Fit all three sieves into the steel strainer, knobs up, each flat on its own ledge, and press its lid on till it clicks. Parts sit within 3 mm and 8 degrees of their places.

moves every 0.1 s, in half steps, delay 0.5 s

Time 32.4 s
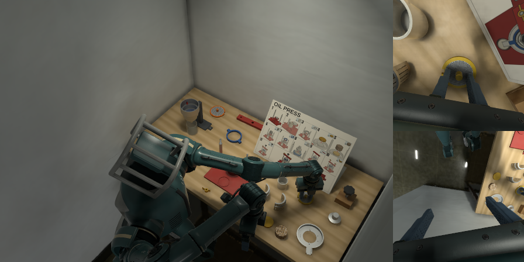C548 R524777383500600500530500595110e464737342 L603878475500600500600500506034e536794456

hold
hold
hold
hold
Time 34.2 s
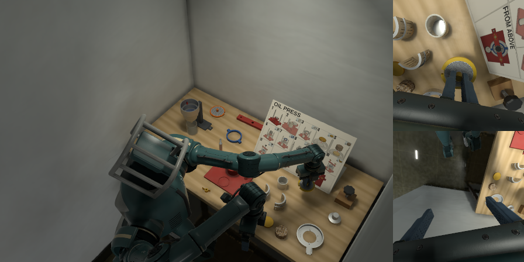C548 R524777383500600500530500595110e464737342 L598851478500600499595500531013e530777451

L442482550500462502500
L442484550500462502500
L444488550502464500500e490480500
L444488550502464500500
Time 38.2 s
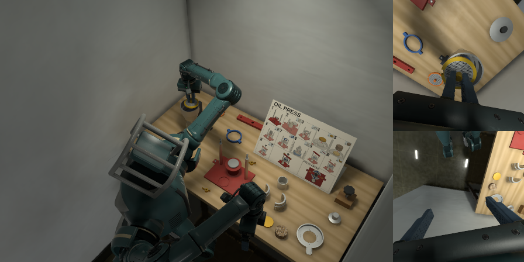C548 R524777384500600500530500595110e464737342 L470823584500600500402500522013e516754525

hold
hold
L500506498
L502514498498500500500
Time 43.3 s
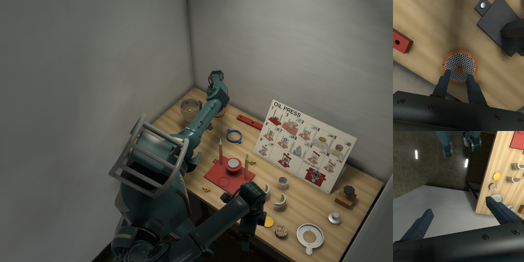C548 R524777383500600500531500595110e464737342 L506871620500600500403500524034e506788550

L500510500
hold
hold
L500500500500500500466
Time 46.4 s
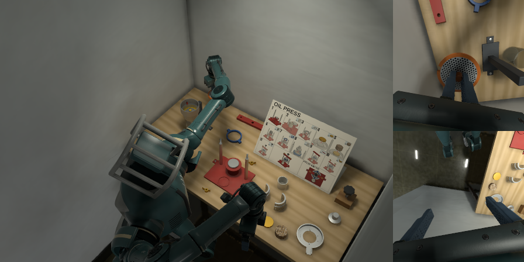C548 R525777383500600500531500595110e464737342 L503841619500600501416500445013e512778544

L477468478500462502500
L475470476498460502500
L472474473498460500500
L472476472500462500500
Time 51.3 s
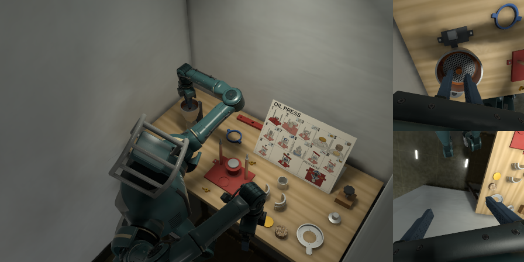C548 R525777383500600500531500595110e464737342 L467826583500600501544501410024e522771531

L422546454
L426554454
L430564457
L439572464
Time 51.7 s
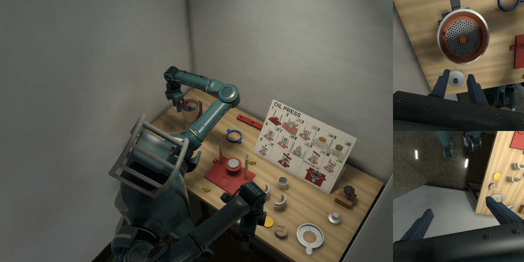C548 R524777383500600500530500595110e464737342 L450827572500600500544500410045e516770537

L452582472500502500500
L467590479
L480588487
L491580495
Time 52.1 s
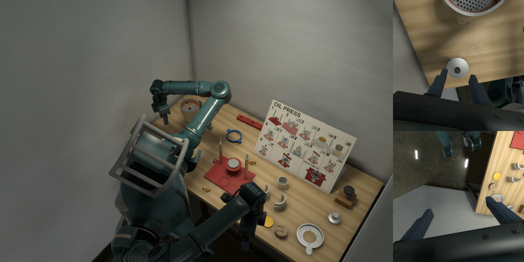C548 R524777383500600500530500595110e464737342 L434839562501600500544500410046e507775547

L498562500
L500540500
L502522500
hold
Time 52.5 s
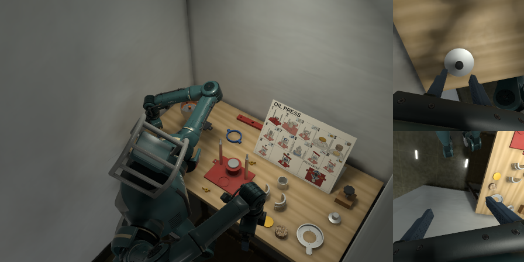C548 R524777383500600500530500595110e464737342 L426857557501600500543499410046e498781554

hold
hold
hold
hold
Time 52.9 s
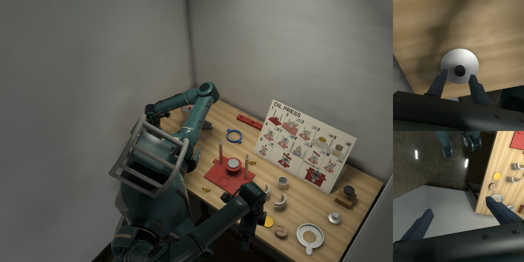C548 R524777383500600500531500595110e464737342 L426867557501600499543499410046e496784556

L498500500
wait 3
L498508498
L499518496
L501530496500500502500
L501538496
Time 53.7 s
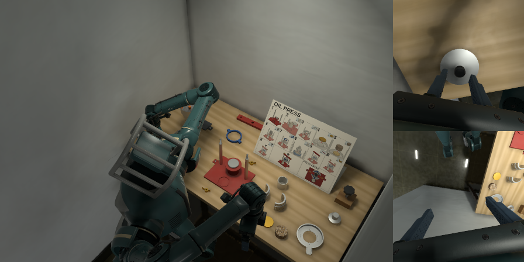C548 R524777383500600500531500595110e464737342 L426867557500600500543500410046e496784556

L500534498500500502500
L500524500
L500512500
hold
L500500500
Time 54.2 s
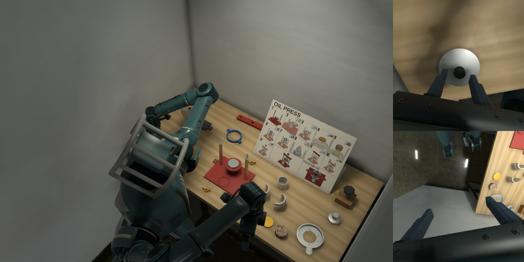C548 R524777383500600500530500595110e464737342 L426872556500600499543500410046e494786557

L500500500502500500460
L500500500500500500460
L500500500500500500460
L500500500500500500467
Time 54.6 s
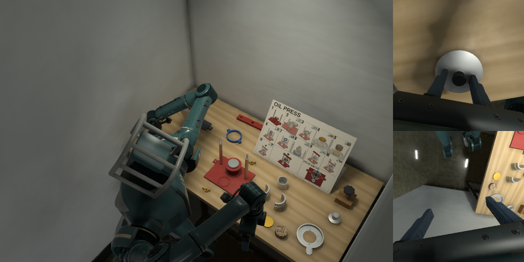C548 R524777383500600500530500595110e464737342 L426876556499600499543500410046e493787557

hold
hold
hold
hold
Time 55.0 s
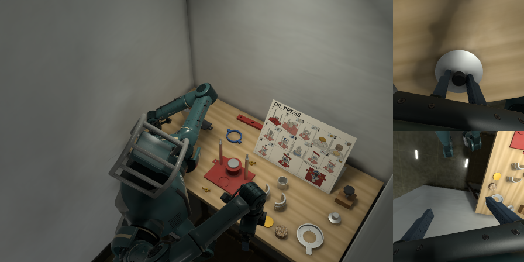C548 R524777383500600500531500595110e464737342 L426876556499600500543500410026e493787557

L500490500
L500476500
L500452500
L500432500
L500414500500498500500
L500402500
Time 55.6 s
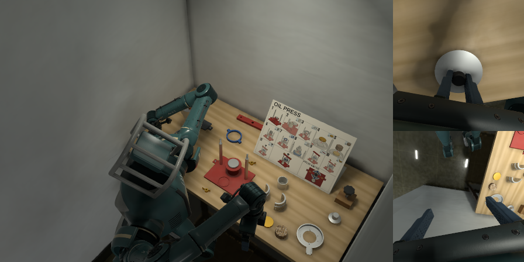C548 R524777383500600500531500595110e464737342 L426876556499600499543500410025e493787557

L504398503500498500500
L509396505500498500500e525474480
L521398511
L530404519498498500500
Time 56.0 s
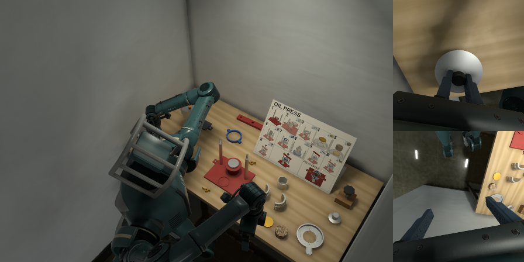C548 R524777383500600500531500595110e464737342 L426862556499600500543500410025e498782554

L541410526498496500500
L553418534
L566436542
L578452548500498500500
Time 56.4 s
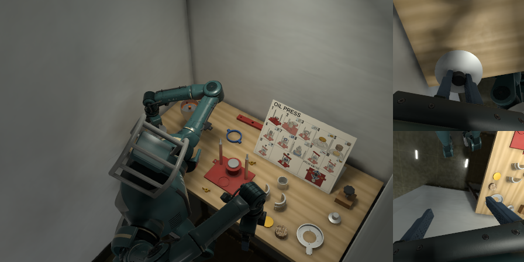C548 R524777383500600500530500595110e464737342 L428840557499600500545501411025e504777550

L585470553
L585484553502498498500
L585496553502498498500
L580504548
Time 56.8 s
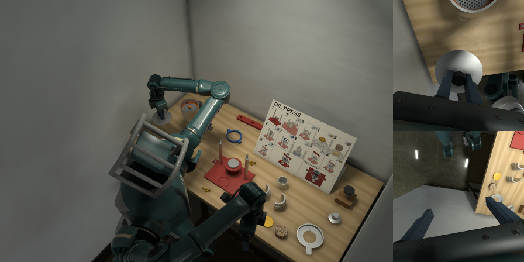C548 R524777383500600500531500595110e464737342 L439823565499600499546500411025e512773543

L561512538
L543514527
L522516513
L507514505
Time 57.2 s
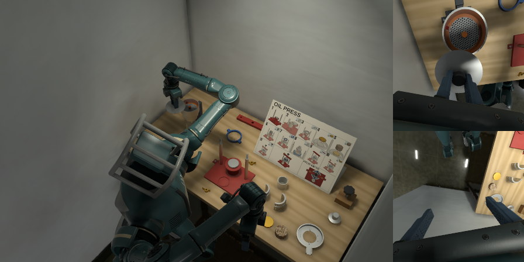C548 R524777383500600500530500595110e464737342 L457819576499600500548501412025e520772534

hold
hold
L500500500
hold
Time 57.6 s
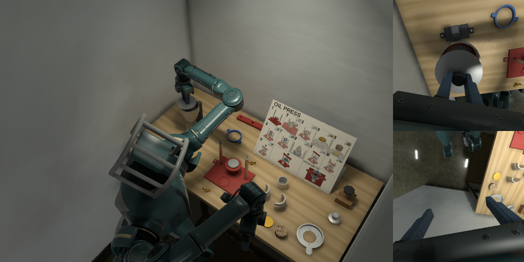C548 R524777383500600500530500595110e464737342 L467821583499600500548501412025e523773531

hold
L504502503
L508506503500500498500
L509508505
L507508505498500498500
L504510503
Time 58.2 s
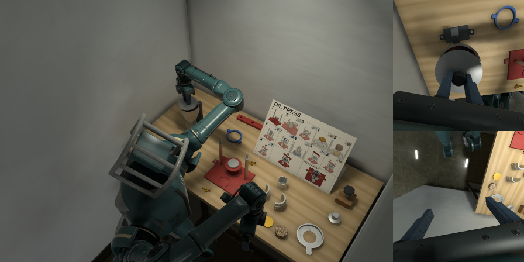C548 R525777383500600500531500595110e464737342 L467823583499600500548501412025e523773531

L500512500
L500514500
L500514500
L500518500
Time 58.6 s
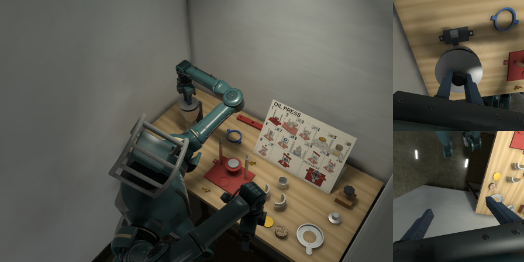C548 R525777383500600500531500595110e464737342 L469824584500600500548500412025e523773531

L498520500
L498522500
L498528500
L498530500
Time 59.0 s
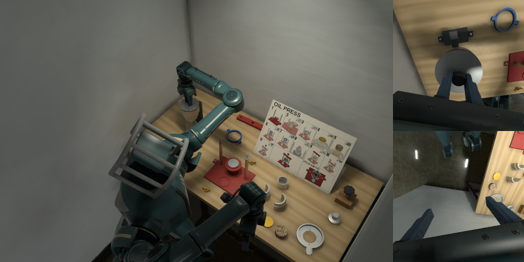C548 R525777383500600500531500595110e464737342 L469826584500600500548500412025e523774531

L498530500498498500500
L498530500
L498528500
L498520500
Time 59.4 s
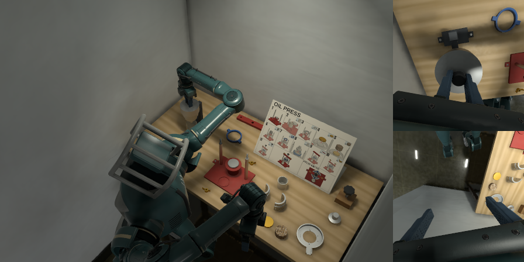C548 R524777383500600500531500595110e464737342 L469828584500600501548501412025e523774531

L498508500
L498498500
L498488500
hold
L498486500
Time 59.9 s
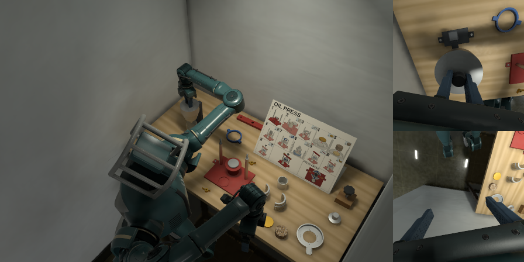C548 R524777383500600500531500595110e464737342 L469828584500600501548501412025e523774531

hold
hold
L498488500500500500517
hold
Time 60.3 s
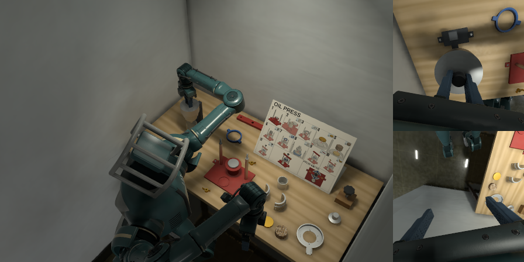C548 R525777384500600500530500595110e464737342 L469828584501600500548500412025e523774531

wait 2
L500498500500500500538
L500488500
L500472500
L500456500
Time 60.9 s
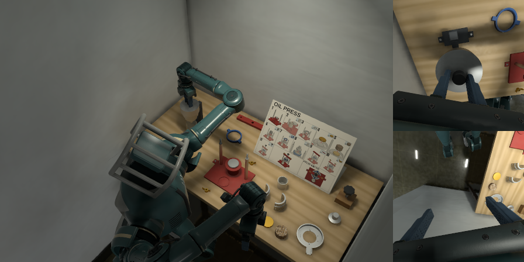C548 R524776383500600500530500595110e464737342 L469826584501600500548500412041e523774531

L500444488
L499438469e503478482
L496442457e504466470
L497456451e506460462
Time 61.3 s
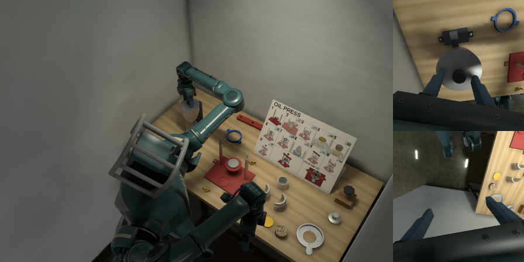C548 R524777383500600500531500595110e464737342 L469825584501600500548500412064e523774531

L498472457e507470467
L499482469
L498492484
hold
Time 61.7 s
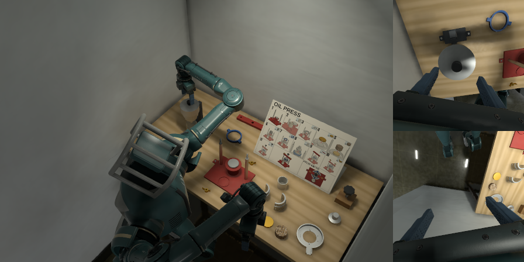C548 R525777383500600500531500595110e464737342 L469812580501600501548500412080e523769528

hold
L500500500
hold
hold
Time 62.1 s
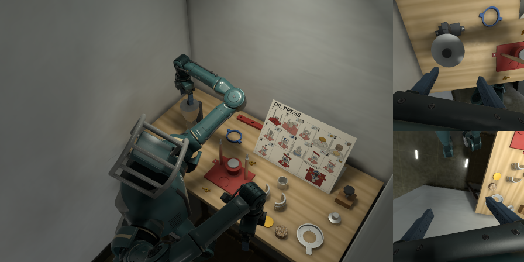C548 R524777383500600500530500595110e464737342 L468807572501600501548500412080e524765523

hold
hold
hold
hold
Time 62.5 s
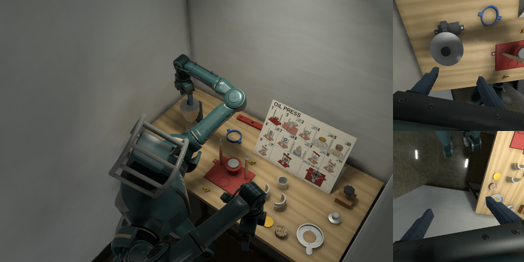C548 R524777383500600500530500595110e464737342 L468807571501600500548500412080e524765523

hold
hold
hold
hold
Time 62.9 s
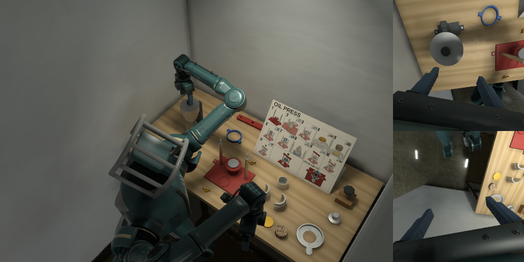C548 R524777383500600500530500595110e464737342 L468807571501600500548500412080e524765523

done
